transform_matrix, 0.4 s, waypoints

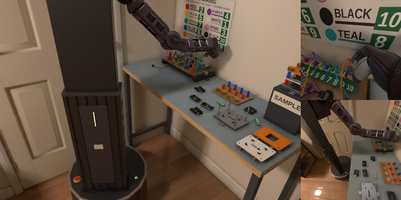R 311 -650 917, 57 30 -76, 48 -88 1, 3, tips 15 27 90, 16 49 91, 5 37 53, -8 36 46, -18 35 43. Base. Camera -1058 -228 1446, 85 -4 -53, -4 -100 1
matrix: 0.666 0.484 0.568 0.311 0.376 -0.875 0.304 -0.650 0.645 0.011 -0.764 0.917; gripper: 0.003; thumb: 0.015 0.027 0.090; index: 0.016 0.049 0.091; middle: 0.005 0.037 0.053; ring: -0.008 0.036 0.046; little: -0.018 0.035 0.043
base: 0.000 0.000 0.000

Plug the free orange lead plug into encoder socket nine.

matrix: 0.666 0.483 0.569 0.311 0.376 -0.875 0.304 -0.651 0.645 0.012 -0.764 0.881; gripper: 0.000; thumb: 0.015 0.034 0.087; index: 0.017 0.041 0.086; ring: -0.008 0.037 0.046; little: -0.018 0.034 0.043
